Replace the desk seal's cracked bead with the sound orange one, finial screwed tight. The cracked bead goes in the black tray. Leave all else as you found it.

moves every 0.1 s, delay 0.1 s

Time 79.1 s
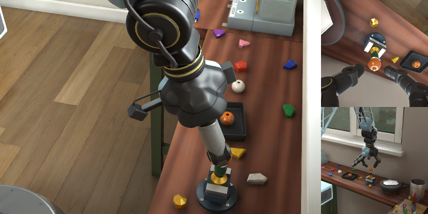C543 R521633371528596507474500597038t500468675i530625657m500529677r470620661e425477369

R476540492493484517500t500500501m500502501
R480535492493485516500r500504496
R484529495495488513500
R490523497497494507500
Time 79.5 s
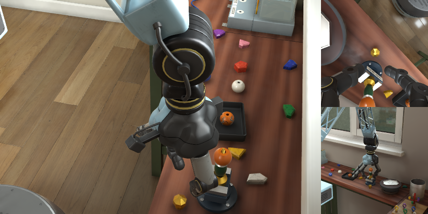C543 R511651367502600501450500587040t500467676i530625657m500531678r470622659e441487367

R495517499r500504496
R498509500499500501500
hold
hold
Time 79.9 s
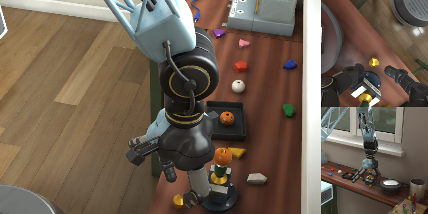C543 R509655366500600500449500586040t500467676i530625657m500531678r470622659e444490368

Rr500504496
R500501500t500503500m500498500r500503497
R500506500t500502499
R500512500500501500500t500506498i500499501m500492498r500501499e509506502
R500517500500502500500t500502500i500500499m500497500r500503497e512509502
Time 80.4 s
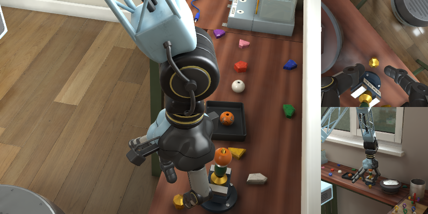C543 R509656366500600500449500586037t500469676i530625657m500530678r470622660e445490368

R500518500t500504500i500499500m500495499r500503498e512510500
R500515500500501500500t500500501i500501499m500501501r500504496
R500511499500501500500i500505496
Ri500505496
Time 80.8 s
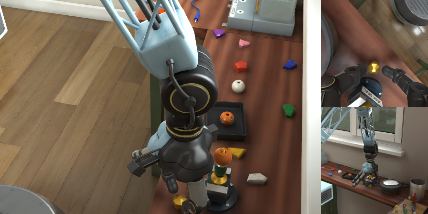C543 R509664366499600500451500587030t500472676i530621661m500525678r470623658e451495368

R500501500t500499500r500501499
Rt500502500m500498500
R500500500t500505500m500495500
hold
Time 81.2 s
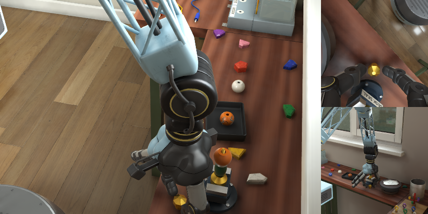C543 R509665366500600500451500587031t500472676i530624658m500526678r470624657e451495368

Rt500505500m500495500
Rt500502499m500498499
Rt500505498i500499500m500493497r500497502
Rt500508497i500496503m500487495r500493506
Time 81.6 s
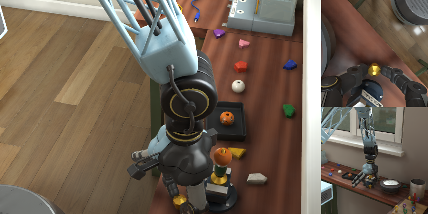C543 R509665366500600500451500587022t500476676i530623658m500522678r470625657e451495368

Rt500510496i500492506m500484494r500493506
Rt500510497i500493506m500485495r500492506
Ri500495504r500492506
Ri500497502r500492506
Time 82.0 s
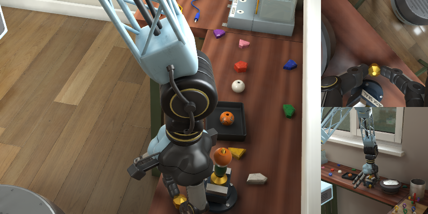C543 R509665366500600500451500587019t500477675i530612667m500520677r470617663e451495368

Rr500492505
Rr500492505
R500498500i500498501r500492505
R500490500i500497502r500492505
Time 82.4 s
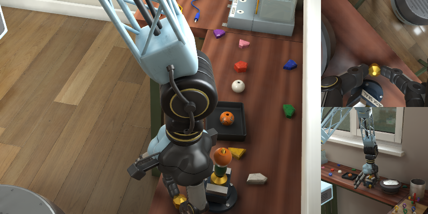C543 R509665366500600500451500587019t500478675i530609670m500520677r470608669e451495368

R500481500i500496502r500492504
R499470500i500496502r500493504
R499463500
R500459501i500496502r500496502
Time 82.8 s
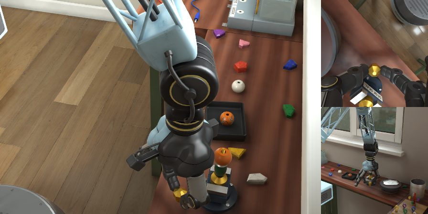C543 R509657366500600500451500587019t500478675i530604672m500520677r470599674e446491369

R502459501i500495502
R506462502500497500500
R509467503500492500500i500496502
R511475503500485500500i500495502
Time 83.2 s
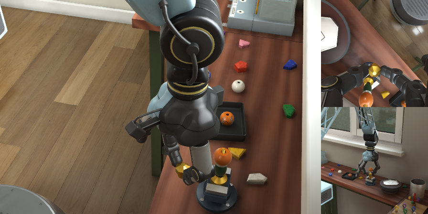C543 R510640367500600500450500586019t500478675i530599674m500520677r470595676e435482371

R512481503501479500500
R513486503500475501500
R514487504500475500500
R516488505500475500500
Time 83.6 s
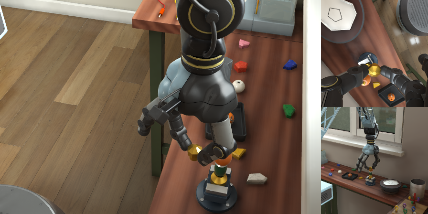C543 R516630368500600500426500568019t500478675i530595676m500520677r470595676e432481369

R516488505500475500500e503504495
R517489505500475500500e504504495
R516489506500476500500
R512491504500478500500
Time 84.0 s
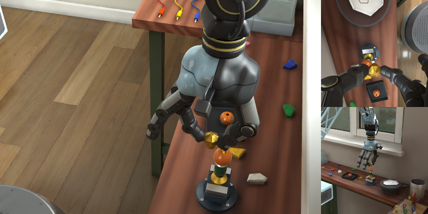C543 R524625371500600500405500531019t500478675i530594676m500520677r470595676e433483366

R509495503500481500500e500508481
R507501502501488500500e501511479
R506506500e504510485
R504505502500499499500e503505493
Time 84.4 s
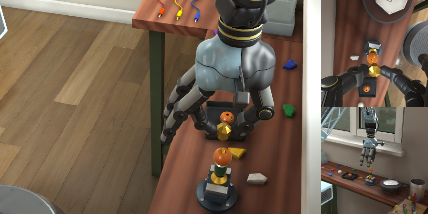C543 R527623372499600500400499508019t500478675i530594676m500520677r470595676e434486360

hold
hold
hold
hold
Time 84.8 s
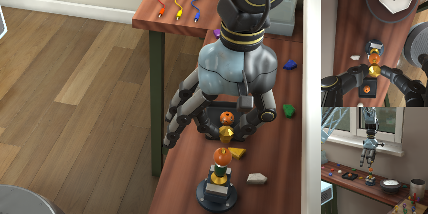C543 R528625372500600500400500507019t500478675i530594676m500520677r470595676e435487358

R499501500
R499504499
R500505499
R500505500
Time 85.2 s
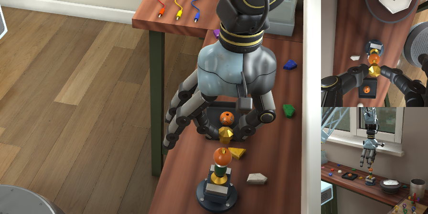C543 R528625372500600500400500507019t500478675i530594676m500520677r470595676e435488358

R500504500
R500504500
R500505500
R500505500
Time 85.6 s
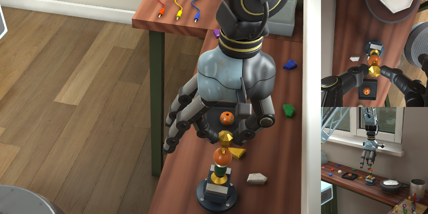C543 R528628372500600500400500507019t500478675i530594676m500520677r470595676e436489357

R500505500
R500505500
R500505500
R500504500
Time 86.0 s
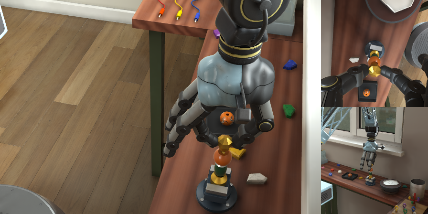C543 R528630372500600500400500507019t500478675i530594676m500520677r470595676e437490357

R500504500
R500504500
R500503500
R500500500
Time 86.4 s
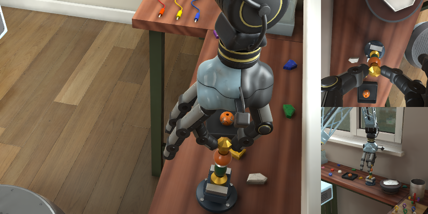C543 R528632372500600500400500507019t500478675i530594676m500520677r470595676e438490357

R500500499
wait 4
R500501499500503500500
R500501499500509500500
R500501499500524500500
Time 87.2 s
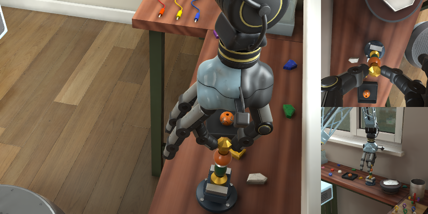C543 R528632372500600500400500509019t500478675i530594676m500520677r470595676e438490357

R500501499500539500500
R500501499500547500500
R500501499500550500500
R500501499500550500500
